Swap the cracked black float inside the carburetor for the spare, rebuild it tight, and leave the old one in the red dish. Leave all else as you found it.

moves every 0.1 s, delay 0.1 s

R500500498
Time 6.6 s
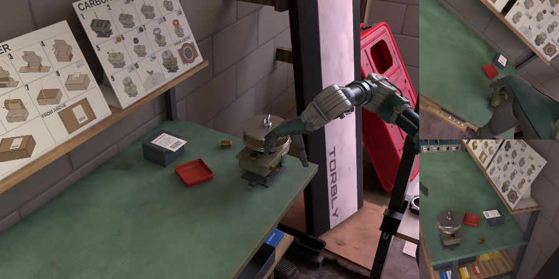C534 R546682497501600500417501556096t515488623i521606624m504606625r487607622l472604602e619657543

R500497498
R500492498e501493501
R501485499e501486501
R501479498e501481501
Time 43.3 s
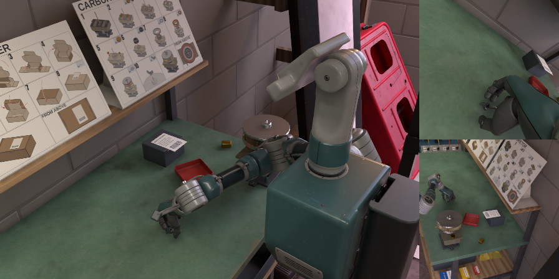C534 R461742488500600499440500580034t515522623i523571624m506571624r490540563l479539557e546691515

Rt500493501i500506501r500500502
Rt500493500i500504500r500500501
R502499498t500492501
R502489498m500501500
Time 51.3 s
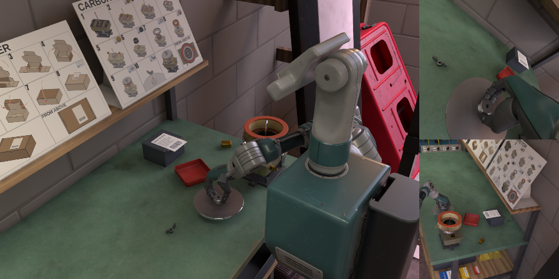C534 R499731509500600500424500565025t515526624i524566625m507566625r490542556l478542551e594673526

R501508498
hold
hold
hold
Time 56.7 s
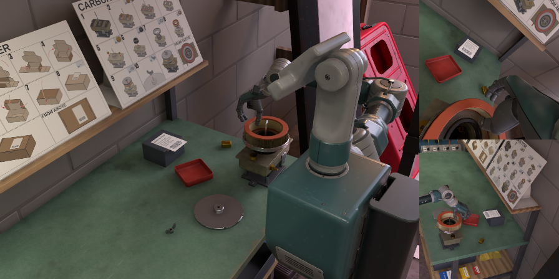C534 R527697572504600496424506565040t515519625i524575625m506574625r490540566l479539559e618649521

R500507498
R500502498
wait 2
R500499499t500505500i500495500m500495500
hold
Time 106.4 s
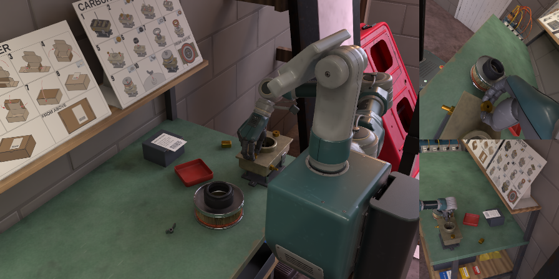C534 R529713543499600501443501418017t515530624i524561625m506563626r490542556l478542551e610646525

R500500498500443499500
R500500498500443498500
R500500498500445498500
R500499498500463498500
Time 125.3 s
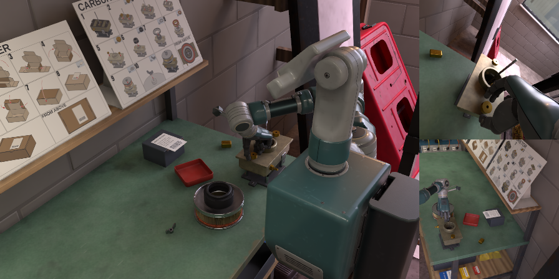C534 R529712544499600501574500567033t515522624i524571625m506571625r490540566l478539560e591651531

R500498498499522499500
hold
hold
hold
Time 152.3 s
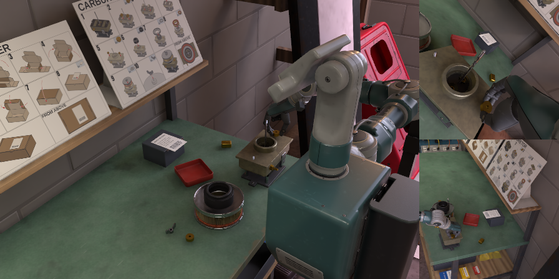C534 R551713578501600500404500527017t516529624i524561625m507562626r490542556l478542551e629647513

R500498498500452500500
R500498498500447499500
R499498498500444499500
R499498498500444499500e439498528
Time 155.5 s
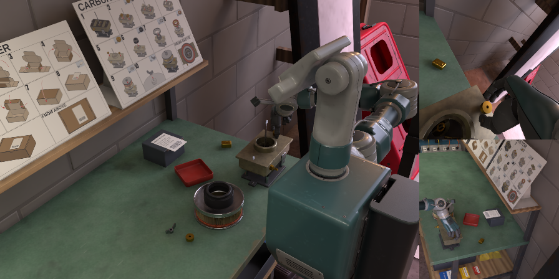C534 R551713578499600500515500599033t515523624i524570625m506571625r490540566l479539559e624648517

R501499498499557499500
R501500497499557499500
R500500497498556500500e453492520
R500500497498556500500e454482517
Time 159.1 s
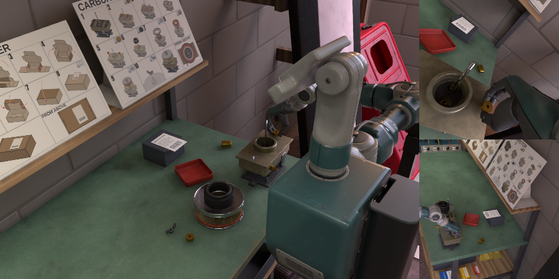C534 R551713578501600500421501562017t515530624i524561625m505562625r490541557l478541551e631647511

R500498500500465500500
R499498499500462500500
R499498499500458500500
R499498499499453500500e465499526
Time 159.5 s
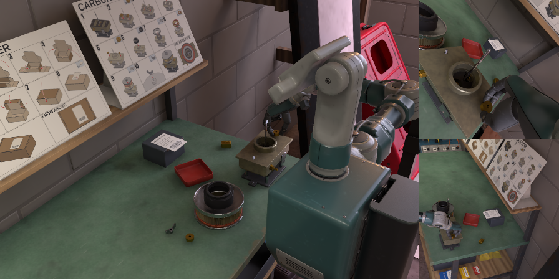C534 R551713578501600501401500511017t515530624i524561625m505562625r490543556l478541551e627648515

R499498499499448499500
R499498499500444499500
R499498499500443500500e439500528
R499498498499444500500
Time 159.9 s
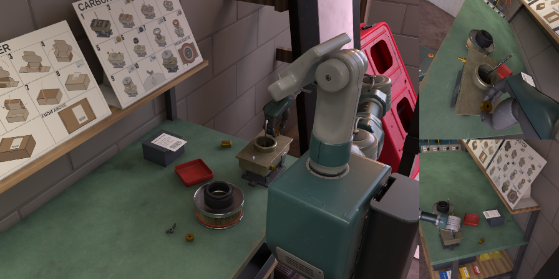C534 R552713578500600501422501437017t516530624i524562625m505562625r490543556l478541551e610649525

R499498498500444499500
R498498498500456499500t499517495i498490497m500491497
R498498498499478499500
R499498497
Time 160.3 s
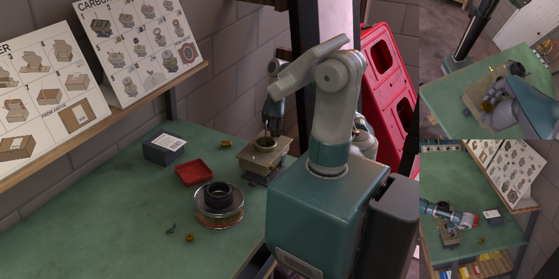C534 R552713579499600501481500402017t516530624i524562625m506562625r490543556l478541551e588649532

hold
hold
R499498498500512499500t499509497i499495498m500495498e504497499
R498498498500526499500t501500500i500501500m500499500
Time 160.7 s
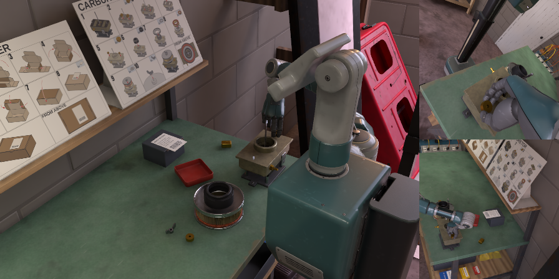C534 R552713579500600500481500402017t516530624i524562625m506562625r490543556l478541551e586649532

R499498498500540500500t501499500m500501500
R499499498500551501500t500499500i500502500m500502500
R500498498500556501500t500499500i500501500m500503500
R501498497500556501500t500498500i500502500m500503500
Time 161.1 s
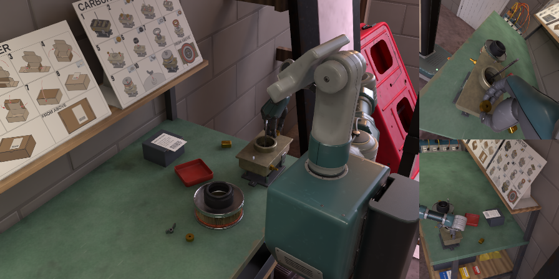C534 R551713579501600501426501432022t516528624i524565625m506564625r490543556l478541551e601648529

R501498497500555502500t500494500i500506500m500506500r500499504l500500502
R500498497500554502500t500494500l500499503
R499499498499549502500t499497500r500498507l501498506
R499499498500542502500l500499504
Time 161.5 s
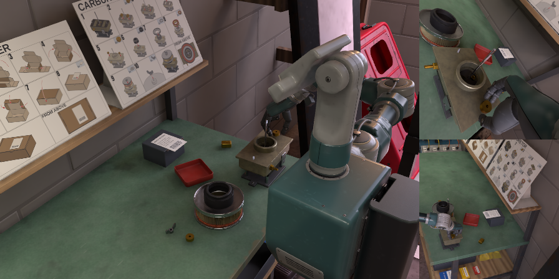C534 R551713578501600501400501507033t516522624i524570625m506570625r490542559l478541553e623648518

R500500498500538501500r500501503l500500503
R500499498500536501500t500501500m501500500r500500502l500500502e512502489
R500499498500535501500r500500502
R500499499500534501500r500499502
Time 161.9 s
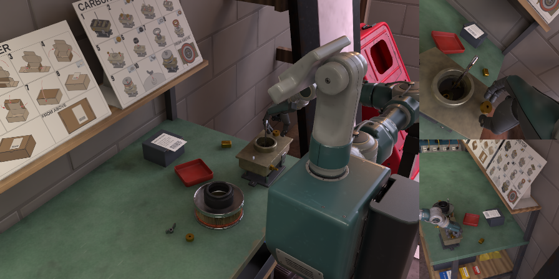C534 R551713578500600500419500559033t515522624i524571625m506571625r490541564l478540558e631648511

R500499499500535501500l500500501
R500499499500537500500
R500499499500539500500
R500499499499545501500
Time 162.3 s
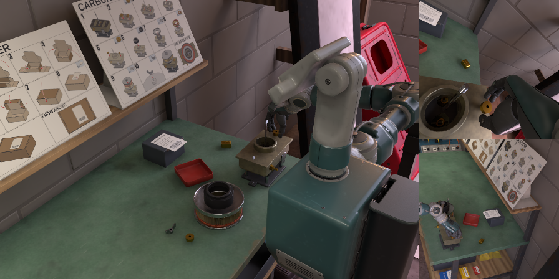C534 R551713578500600500461500592033t515523624i524571625m507571625r490541566l478540559e631648511

R500500499499551501500l501499501e472501522
R499500499499555500500
R499500499499557500500
R500500498499557500500
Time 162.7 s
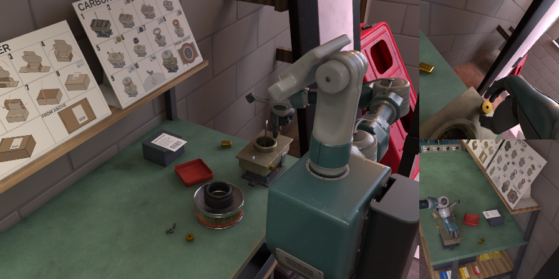C534 R551713579499600500536500593033t515523624i524571625m507571625r490540566l479539560e620648519

R501500498499557499500
R501499497498557499500e453492520
R501500497498556500500
R501497498499557500500
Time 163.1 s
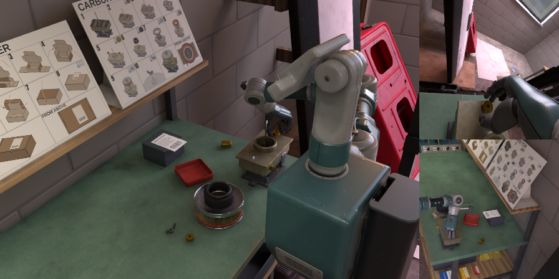C534 R552713579499600501594500535033t515523624i524571625m507571625r490540566l479539560e601649529

R501500496498556500500e463505509
R500499497499539500500
R500498498500517500500
hold
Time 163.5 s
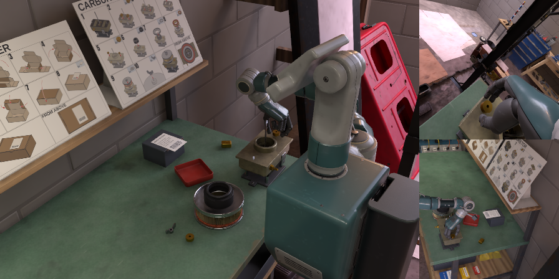C534 R552713579500600501595500470033t515523624i524571625m507571625r490540566l479539560e588649532

R500499498
Ri500499500m500498500
Rt500504500i500495500m500494500
R500499498500499500500
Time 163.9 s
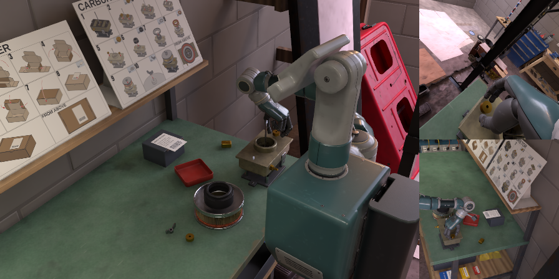C534 R552713578500600501595500469032t515523624i524570625m507569626r490540566l479539560e587650532

R500499498t500504500i500495500m500494500
R500499498500499500500t500504500i500495500m500494500
Rt500504500i500495500m500494500
R500499498500499500500t500499500i500495500m500499499
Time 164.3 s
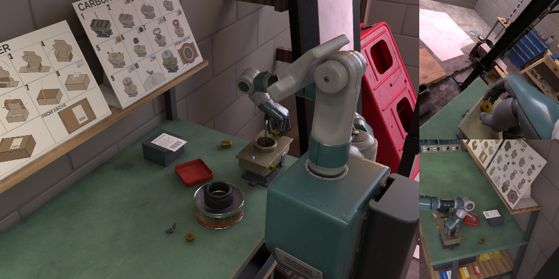C534 R552713578500600500595500470021t515527624i524563626m507563626r490540566l479539560e587650532

Rt500502500i500499500m499497499
R500500499500498500500t500510497i499496498m499494497r500500499l500501498
R500499499500491500500t501516496i498494498m499492497r500500497l500500497
R500499499501482500500l501500497
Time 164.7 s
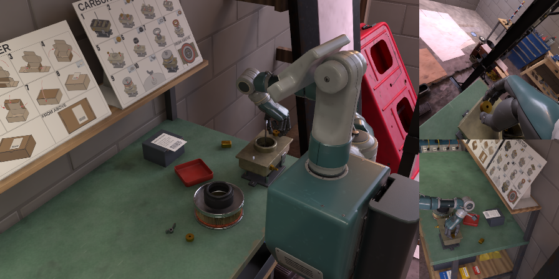C534 R552713578500600500596500473019t515528624i524562625m506562626r490540565l479539559e587650532

R500499499501468500500i499493498m500492497r500500497l501500497
R500499499501454500500i499492497r500500497
R500498499501446500500t500514496m500491497l500500498
R500498500501444500500t501517495i499491497m500491496r500500497l500500498
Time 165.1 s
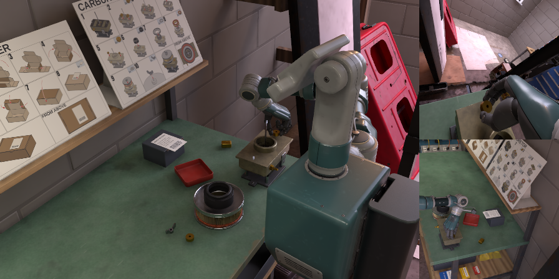C534 R552713578500600500596500528018t516529624i524562625m506561625r491540561l479539555e595649530

R499499500501444499500t501519494m500490496l500500498
R499499499501444499500t501520494i499491497r500501497l500501498
R499498499501444500500l500501498
R499498499501445500500
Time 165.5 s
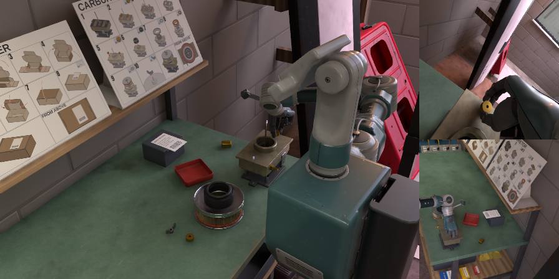C534 R552713578500600500543500590018t515529624i524561625m506561626r491541558l479540553e613648523

R499498499501447500500r499501499l500501499
R499499498501450500500
R499498498501454500500
R499498498501460500500r500501499l500501499
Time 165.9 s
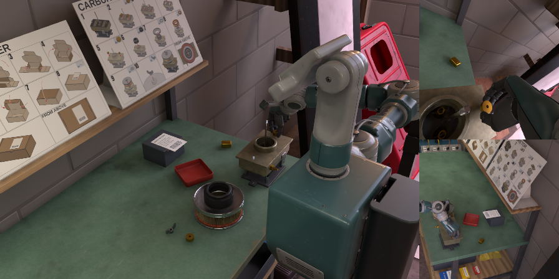C534 R552713578501600500468501595017t515529624i524561625m507561626r490542557l478541551e628647514

R499499498501464500500
R499498498501465500500
R500498498501465500500
R499499498500466500500
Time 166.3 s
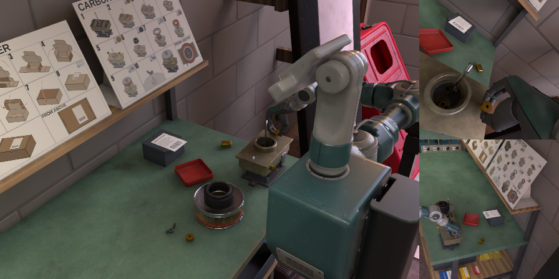C534 R551713578501600500423500564017t515529624i524561625m507561626r490542556l478542551e631646511

R499499498500466500500e490505509
R499499498500462500500
R499499498500457500500
R499499498500453500500t501518494m499491496r500501500e468498523
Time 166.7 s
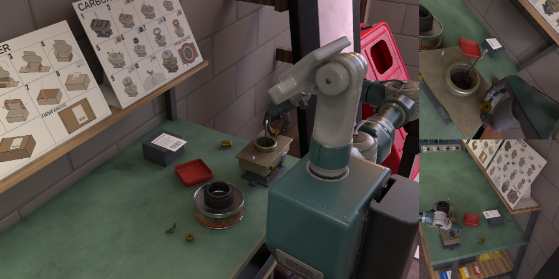C534 R551713578500600500401500514017t515529624i524562625m507561626r490542556l478542551e627648515

R499499497501449499500t501520493
R499499497501445499500
R500499497500443499500
R500499497500443499500t501519494i498490497
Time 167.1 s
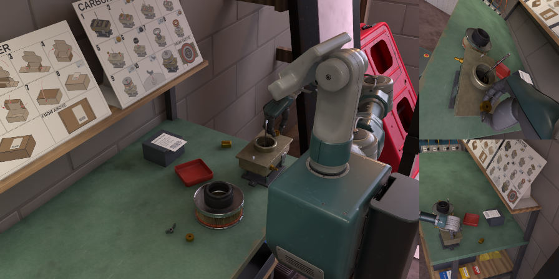C534 R551713578500600501419500441017t516529624i524562625m506560625r490543556l478542550e611649525

R500499497500443499500e437497519
R500498497500452498500
R500497498500474498500
R501499498500492499500
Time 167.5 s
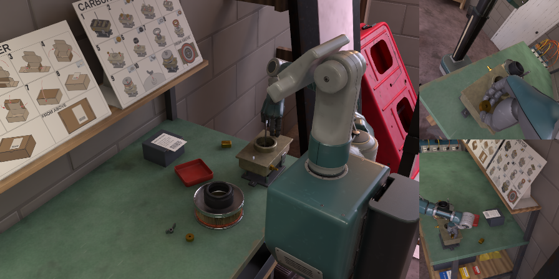C534 R551712578499600500480500402016t517530624i524562625m506559625r490543556l478542550e588648532

hold
Rt499519494m500493497
R501499498500504499500t499511497i499493498m500496498
R501499498500515499500t500502500i500499500m500499500e507498499
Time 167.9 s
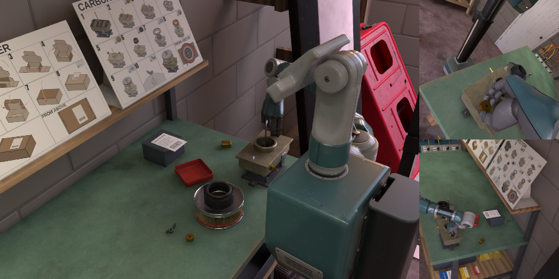C534 R551712578499600500482500402016t516530624i524563626m506559625r490543556l478542550e586649532

R501499498501529500500t500499500i500501500m500501500
R501499498501543500500t501499500i500502500m500501500
R502499498500552500500t501499500i500502500m500502500
R501499497499556501500t501498500i500503500m500502500
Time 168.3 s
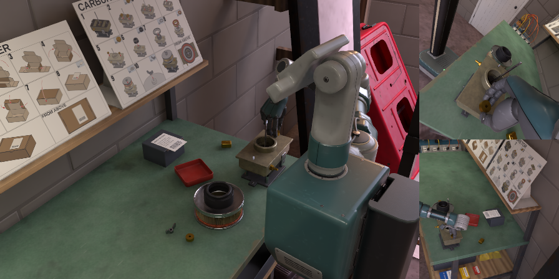C534 R551713579501600501437501422021t516527624i524565626m506561626r490543556l478542550e597648530

R501498497500556502500t500494500i499507500m500510500r500498502l500499502
R501498498500555501500t499495500i499506500r500498504l500499503
R500499498500553501500t499498500i500503500m500506500r500498507l501498506
R499499498501546501500l501499503
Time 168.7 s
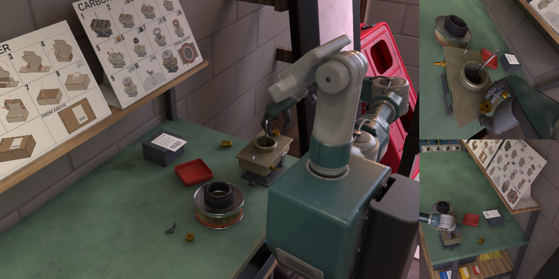C534 R552713578501600500400501494034t516522624i524571626m506571626r490541559l478541553e620648520

R499499499501540502500l500500502
R500499499501537501500r500500502l500500502
R500499498500536501500r500500502
R500499498500535501500r500500502
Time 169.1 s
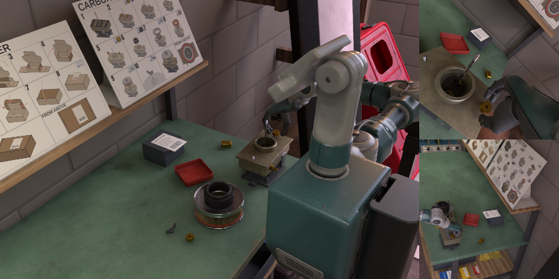C534 R551713578501600500414500552033t515523624i524571626m506571626r490541564l478540557e630647512

R500499498500534501500l500500502
R500499498500535501500
R500499499500538501500
R500499499500540500500l501499501
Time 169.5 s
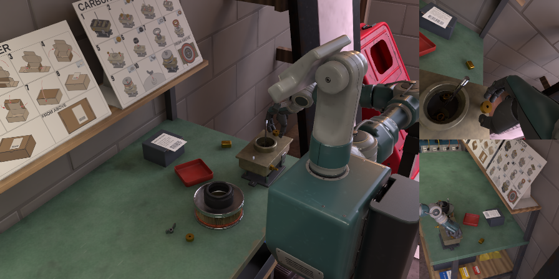C534 R551713578500600500452500588033t515523624i524571626m506571626r490541565l478540559e631647511

R499499499499546500500
R499499499499553500500
R499500499500556500500
R500500499500557500500
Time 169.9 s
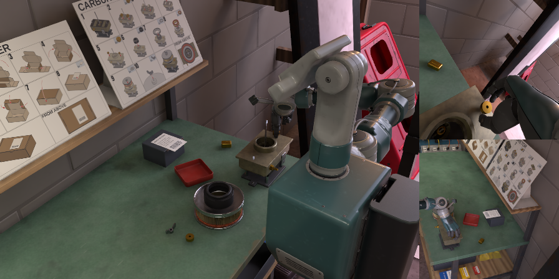C534 R551713578499600500522500598033t515523624i524571626m506571626r490541566l479539560e623648518

R501500498499557500500
R501500497498557500500
R500499497498557500500e454491519
R500500497498556500500
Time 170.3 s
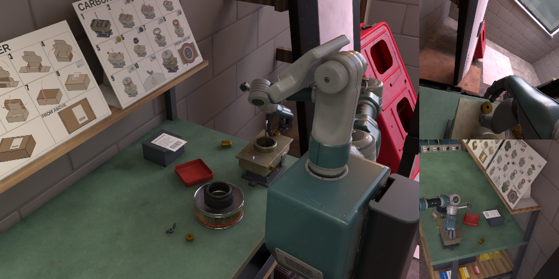C534 R552713578499600501587501548033t515523624i524571626m506571626r490541566l479539560e605651527

R500496499499557500500e461497510
R501500497498553500500e465504508
R500499497499533500500
hold
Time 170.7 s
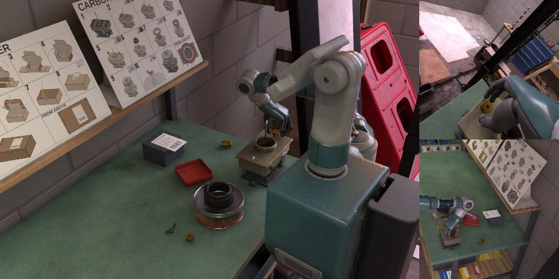C534 R552713579500600500596500472033t515523624i524571626m506571626r490541566l479539560e589649532

hold
hold
R500499499t500503500i500496500m500496500
Rt500505500i500493500m500494500
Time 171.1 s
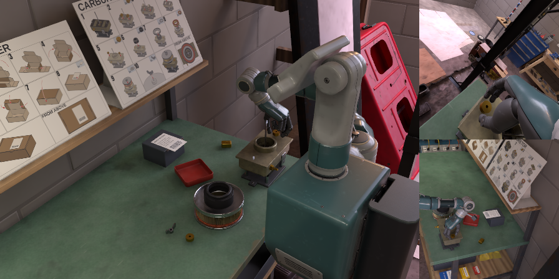C534 R552712578500600500595500469033t515523624i524571626m506571626r490541566l479539560e587650532

Rt500505500i500493500
R500499498500499500500t500505500i500493500m501494500
Rt500504500i500493500m501494500
R500499498500499500500t499500500i499498500m500494500
